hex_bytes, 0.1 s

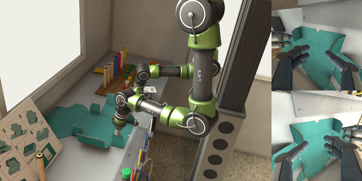R 38 814 1155, -29 82 -49, -15 -54 -83, 40, tips 0 -31 146, 12 26 147, -12 26 147. L -5 815 1015, 2 81 59, -26 58 -78, 39, tips 0 30 146, 12 -26 147, -12 -26 147. Base. Camera 920, 4 51 86, 100 -9 0

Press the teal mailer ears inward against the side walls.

7EA7D37B09146D67A7B4E80080080080080080080080080077C8007EE83A74C62DB2E800800800800800800800800800800800800
